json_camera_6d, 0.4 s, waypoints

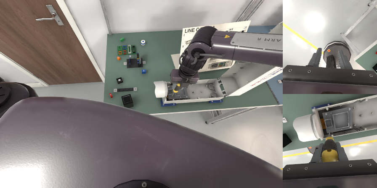R 186 -37 622, 0 41 91, 100 3 -1, 31. L -486 61 569, 0 41 91, 76 -59 27, 44. Base. Head 20 66. Camera 1599, 0 -41 -91
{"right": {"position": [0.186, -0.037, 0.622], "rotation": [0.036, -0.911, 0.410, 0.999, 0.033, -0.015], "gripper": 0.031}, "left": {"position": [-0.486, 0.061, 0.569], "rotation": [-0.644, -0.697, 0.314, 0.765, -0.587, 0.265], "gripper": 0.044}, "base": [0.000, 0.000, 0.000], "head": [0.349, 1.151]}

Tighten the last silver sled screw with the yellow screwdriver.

{"right": {"position": [0.184, -0.037, 0.625], "rotation": [0.817, -0.527, 0.234, 0.577, 0.748, -0.330], "gripper": 0.000}, "left": {"position": [-0.485, 0.060, 0.569], "rotation": [-0.644, -0.697, 0.314, 0.765, -0.587, 0.266], "gripper": 0.044}, "base": [0.000, 0.000, 0.000], "head": [0.348, 1.151]}
